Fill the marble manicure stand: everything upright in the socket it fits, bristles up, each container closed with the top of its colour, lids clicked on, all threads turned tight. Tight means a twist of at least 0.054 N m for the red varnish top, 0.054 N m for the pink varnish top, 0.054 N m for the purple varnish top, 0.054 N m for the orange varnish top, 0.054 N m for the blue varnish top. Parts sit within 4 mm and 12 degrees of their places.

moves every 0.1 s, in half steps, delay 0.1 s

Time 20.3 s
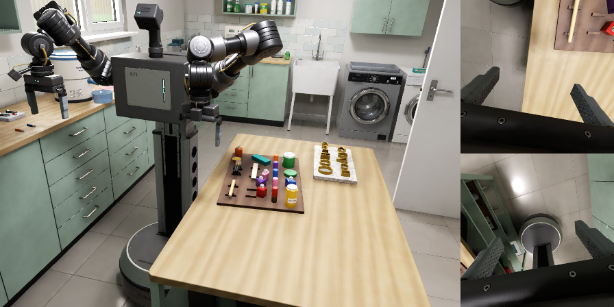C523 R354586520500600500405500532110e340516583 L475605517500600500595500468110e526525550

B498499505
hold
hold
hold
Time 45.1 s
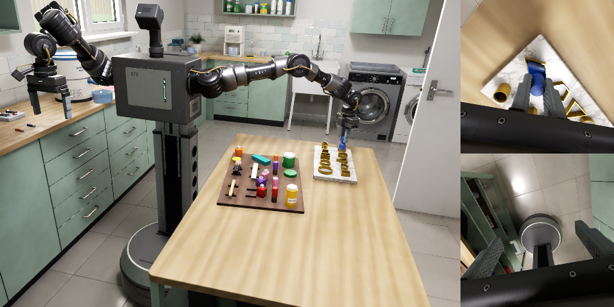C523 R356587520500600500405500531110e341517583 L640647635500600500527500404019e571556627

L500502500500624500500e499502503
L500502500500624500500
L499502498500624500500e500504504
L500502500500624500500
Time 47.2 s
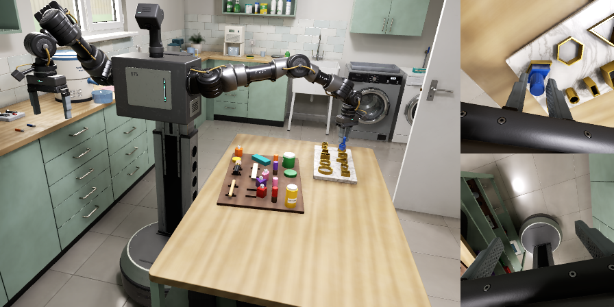C523 R356586520500600500405500531110e341516583 L640647635500600500420500440029e572559628

L500500500500376500500
L500500500500374500500
L498500501502376499500
L498500501503374501500e508544473
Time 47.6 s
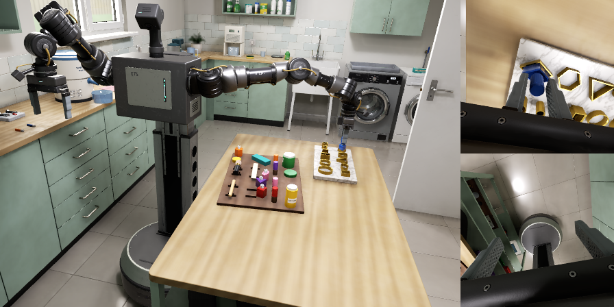C523 R356586520500600500405500531110e341516583 L640647635500600499493499400029e573564628

L498500501501376502500e507538476
L501500497500374500500e503520485
L500498500500374500500e499500498
L498498501500374500500e498496501
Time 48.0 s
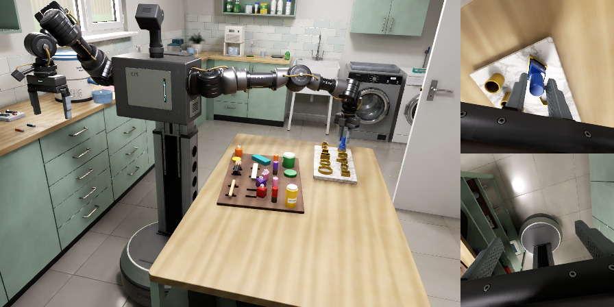C523 R356587520500600500405500531110e341517583 L640647635500600500571500429029e574570624

L497498504500374500500e500502500
L498500501500374500500e502504499
L500500500500374500500e501504497
L500500500500374500500e501498502
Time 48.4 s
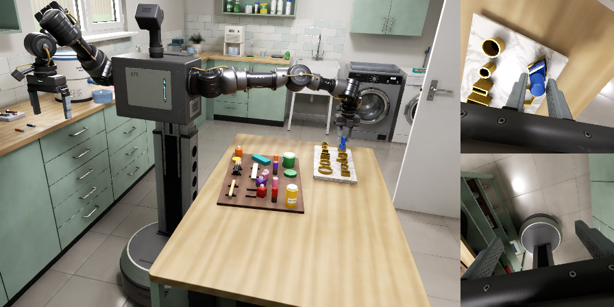C523 R356587520500600500405500531110e341517583 L640647635500600500600500507029e574570624

L500500500500374500500e503500501
L498498501500374500500e503500501
L500498500500374500500e502500499
L500500500500374500500e500500500
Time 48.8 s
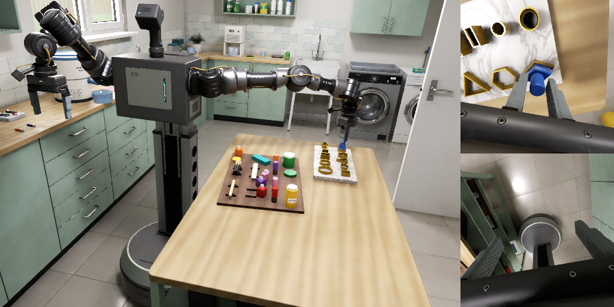C523 R356586520500600500405500531110e341517583 L640647635500600500560500580029e574570624

L500500500500388500500e500500500
L498500501500410500500
L498498501500442500487
L499500498500472500500
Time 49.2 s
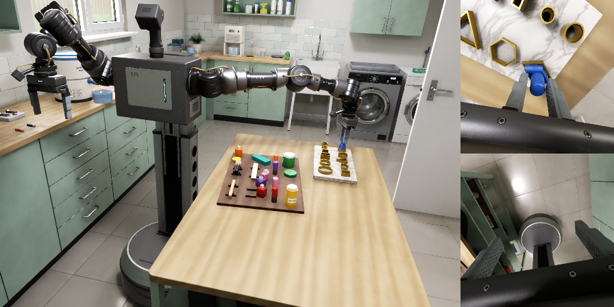C523 R356587520500600500405500531110e341517583 L640647635500600500488500599029e574571624

L500500500500492500500
L500500500
L500500500500526500500
L500502500500572500500
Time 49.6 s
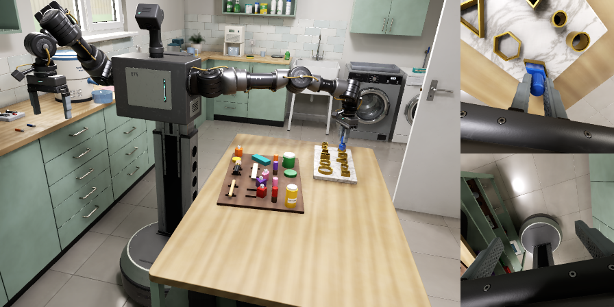C523 R356587520500600500405500531110e341517583 L640647635500600500476500597020e574572623

L500502500500610500500
L500502500500626500500
L500502500500626500500
L500502500498626501500
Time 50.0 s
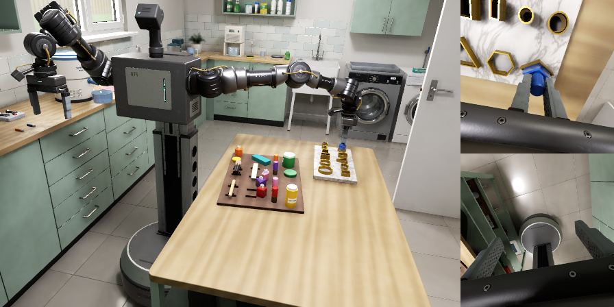C523 R356587520500600500405500531110e341517583 L640647635500600500526500596020e573566626

L500502500500624500500
L500502500500624500500
L500502500500624500500
L500502500500626500500
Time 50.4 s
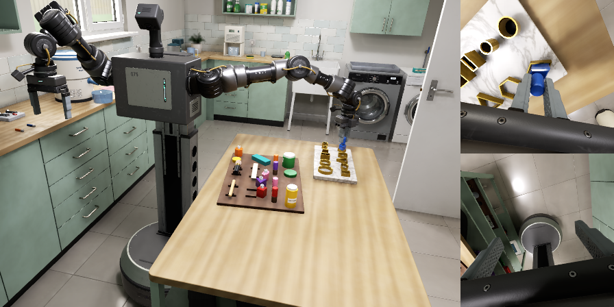C523 R356587520500600500405500531110e341517583 L640647635500600500594500534020e572560629

L500502500500626500500
L499502498500626500500
L499502498500624500500
L500502500500626500500e499502503
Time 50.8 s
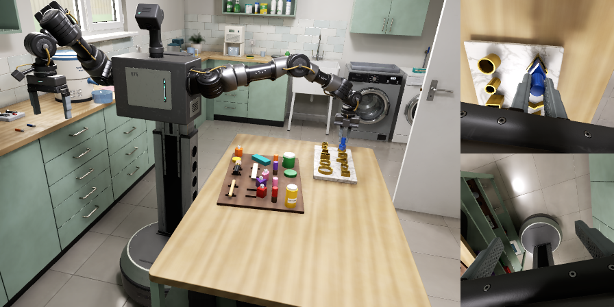C523 R356587520500600500405500531110e341517583 L640647635500600500587500451020e571557628

L500502500500626500500
L500502500500626500500
L500502500500624500500e500502500
L500502500500624500500
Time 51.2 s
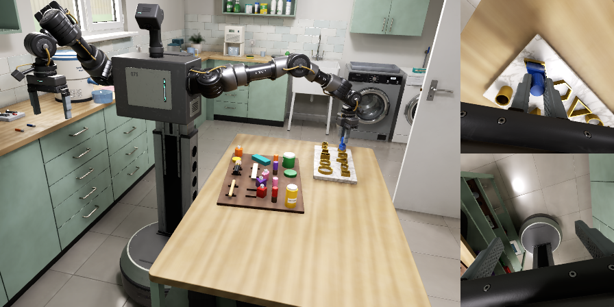C523 R356586520500600500405500531110e341517583 L640647635500600500519500402020e571556627

L500502500500626500500e500504504
L500502500500626500500
L499502498500626500500e500504504
L498502501500626500500
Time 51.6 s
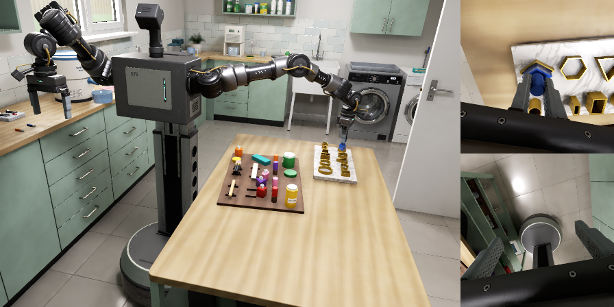C523 R356586520500600500405500531110e341516583 L640647635500600500438500421020e571557628

L500502500500610500500
L500502500500590500500
L500502500500558500500e501504502
L500502500500528500500
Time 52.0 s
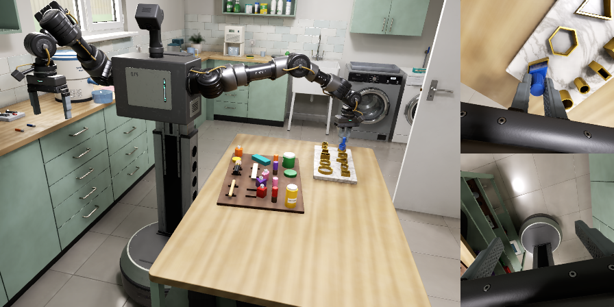C523 R356587520500600500405500531110e341517583 L640647635500600500401500486020e571556627

hold
hold
L500502500500498500510
L500502500500498500509
hold
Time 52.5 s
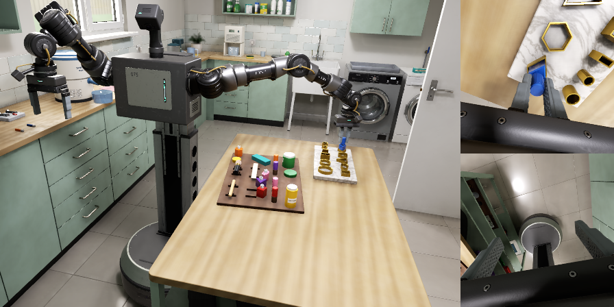C523 R356587520500600500405500531110e341517583 L640647635500600500400500499020e571557628

hold
L500500500500490500500
L500498500500450500500
L500496500500406500500
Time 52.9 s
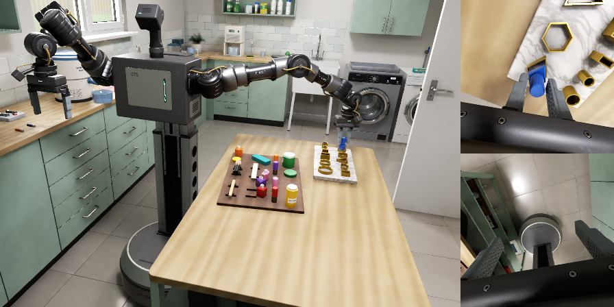C523 R356586520500600500405500531110e341517583 L640648635500600500400500497029e571557628

L500496500500380500500
L500500500500374500500
L500500500500376500500
L500500500500376500500
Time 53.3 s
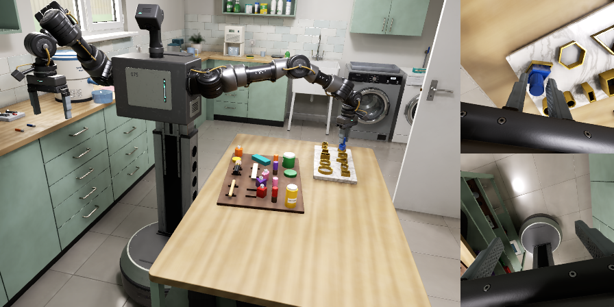C523 R356586520500600500405500531110e341517583 L640647635500600500427500432029e572559628

L500500500500374500500e508540489
L498500501500374500500
L497500499500374500500
L498500501501374502500
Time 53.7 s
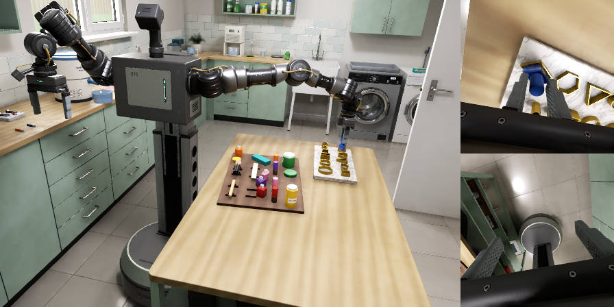C523 R356586520500600500405500531110e341517583 L640647635500600499503499400029e573566627

L500500500501374502500e504522482
L500498500501374502500e500506491
L498498501500374500500e498498501
L498498501502376499500e499500498
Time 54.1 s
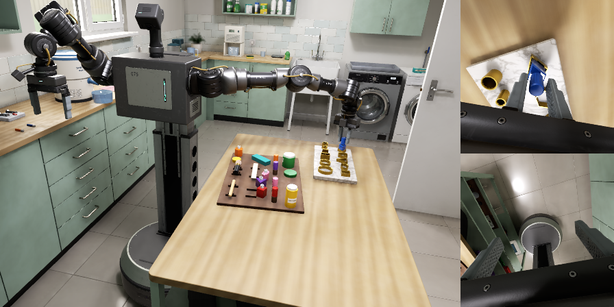C523 R356586520500600500405500531110e341517583 L640647635500600500571500429029e574570624

L498500501500376500500e500502500
L500500500500374500500e500500500
L500500500500372500500e501498502
L500500500500374500500e500500500
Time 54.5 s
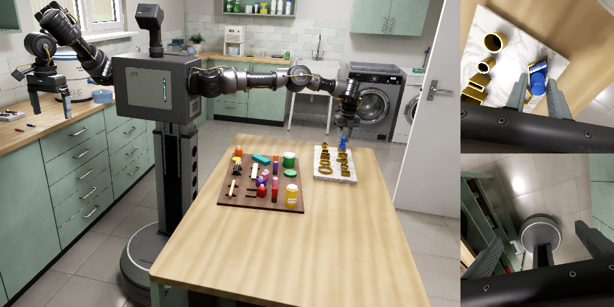C523 R356586520500600500405500531110e341517583 L640647635500600500598500518029e574571624

L498500501500374500500e499502498
L500500500500374500500e503500501
L500498500500374500500e500498500
L500500500500376500500e503500501
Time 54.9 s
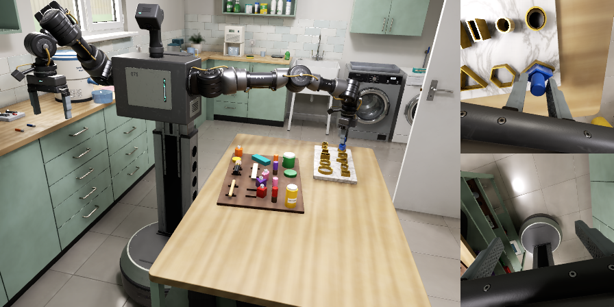C523 R356586520500600500405500531110e341517583 L640647635500600500551500586029e574571624

L498498501500396500500
L498500501500424500488e498504496
L500500500498458501500
hold
